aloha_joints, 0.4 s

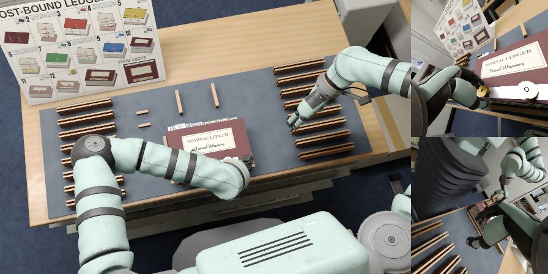R joints 81 78 -96 105 155 -68 -71, 378 -245 160, 0 0 -100, -35 94 0, 40, tips 12 13 104, 20 65 105, 5 65 105. L joints 77 23 -91 120 110 -146 -151, 326 41 98, 0 0 -100, -79 -61 0, 31, tips 13 -18 105, 20 -62 105, 6 -61 105. Torso joints 377. Base. Camera 57 90 1132, 32 -8 -95, -21 -98 1
[1.338, 0.401, -1.591, 2.087, 1.918, -2.546, -2.643, 0.38, 0.013, -0.018, 0.105, 0.020, -0.062, 0.105, 0.006, -0.061, 0.105, 1.415, 1.356, -1.675, 1.828, 2.702, -1.190, -1.237, 0.49, 0.012, 0.013, 0.104, 0.020, 0.065, 0.105, 0.005, 0.065, 0.105, 0.377, 0.000, 0.000, 0.000]

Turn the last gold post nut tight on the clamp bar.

[1.507, 0.318, -1.668, 1.887, 2.209, -2.370, -2.326, 0.38, 0.013, -0.018, 0.105, 0.020, -0.062, 0.105, 0.006, -0.061, 0.105, 1.414, 1.356, -1.675, 1.827, 2.703, -1.191, -1.239, 0.49, 0.012, 0.013, 0.104, 0.021, 0.066, 0.105, 0.005, 0.065, 0.105, 0.377, 0.000, 0.000, 0.000]
